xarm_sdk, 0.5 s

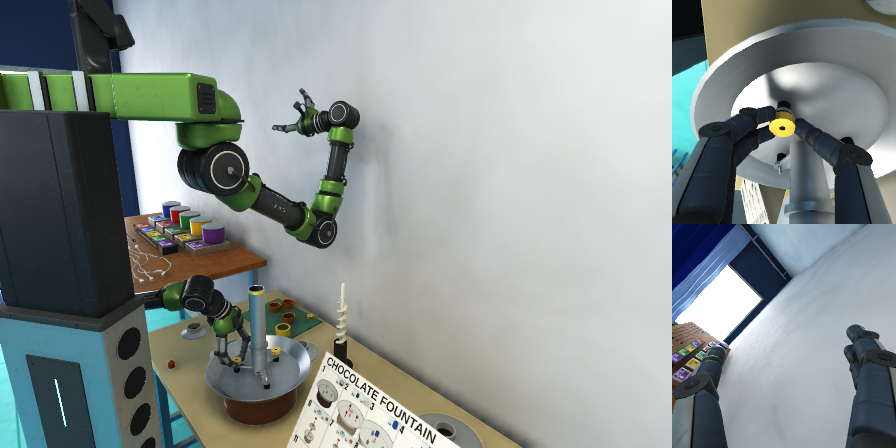R 567 -244 824, 62 73 29, 33 -58 75, 126, tips 0 -75 146, 12 74 147, -12 74 147. L 179 -198 130, -13 -23 -96, 90 -42 -2, 16, tips 0 17 144, 12 -17 146, -12 -15 146. Base. Camera -674 -650 810, 94 18 -28, 20 -98 2
right.set_servo_cartesian([566.7, -244.3, 824.5, 68.5, -36.7, 152.8])
right.set_gripper_position(850)
right.move_thumb(0.0, -74.9, 145.6)
right.move_index(11.5, 73.7, 146.7)
right.move_middle(-11.5, 73.7, 146.7)
left.set_servo_cartesian([179.2, -198.3, 130.3, -178.5, 15.1, 65.2])
left.set_gripper_position(107)
left.move_thumb(0.0, 17.1, 143.9)
left.move_index(11.5, -16.6, 146.2)
left.move_middle(-11.5, -15.2, 145.9)
base.move(0.0, 0.0, 0.0)

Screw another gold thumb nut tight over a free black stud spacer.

right.set_servo_cartesian([565.6, -244.5, 824.8, 68.5, -36.6, 152.8])
right.move_index(11.5, 73.6, 146.8)
right.move_middle(-11.5, 73.6, 146.8)
left.set_servo_cartesian([179.0, -199.7, 131.8, -180.1, 15.8, 26.0])
left.set_gripper_position(3)
left.move_thumb(0.0, -14.0, 126.1)
left.move_index(11.5, 10.4, 133.3)
left.move_middle(-11.5, 8.3, 134.7)
base.move(-0.1, 0.0, 0.0)
